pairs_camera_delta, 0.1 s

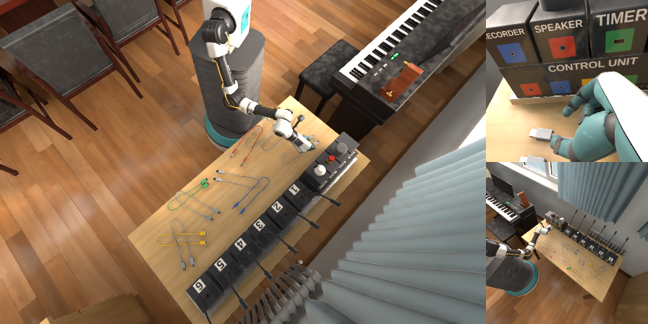R 369 -103 1252, 62 -8 78, 48 82 -30, 16, tips 15 25 125, 15 69 126, 6 44 74, -10 40 66, -22 39 60. Base. Camera 1199, 0 -35 -94

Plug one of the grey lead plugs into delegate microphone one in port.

position x=+3 y=+0 z=+2 rotation rx=-0.3 ry=+0.0 rz=-0.2 grip=+1 thumb thumb_x=-1 thumb_y=-1 thumb_z=+0 index index_x=+0 index_y=+0 index_z=+0 middle middle_x=+0 middle_y=+0 middle_z=+0 ring ring_x=+0 ring_y=+0 ring_z=+1 little little_x=+0 little_y=+0 little_z=+1 | base forward=+0 left=+0 turn_left=+0.0
